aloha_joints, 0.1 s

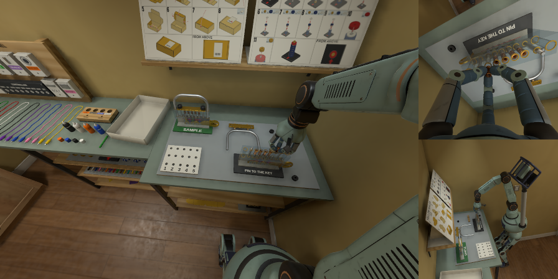R joints 5 5 116 0 51 -43, 390 -34 188, 1 -1 -100, 79 62 1, 7, tips 0 -11 146, 10 6 146, -10 5 146. Torso joints 274. Base. Camera 46 217 665, 60 6 -80, 10 -100 0
[0.085, 0.088, 2.019, 0.009, 0.884, -0.757, 0.05, 0.000, -0.011, 0.146, 0.010, 0.006, 0.146, -0.010, 0.005, 0.146, 0.274, 0.000, 0.000, 0.000]

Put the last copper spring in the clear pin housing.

[0.085, 0.095, 2.019, 0.009, 0.876, -0.758, 0.00, 0.000, -0.002, 0.141, -0.002, -0.001, 0.138, 0.003, -0.001, 0.138, 0.274, 0.000, 0.000, 0.000]
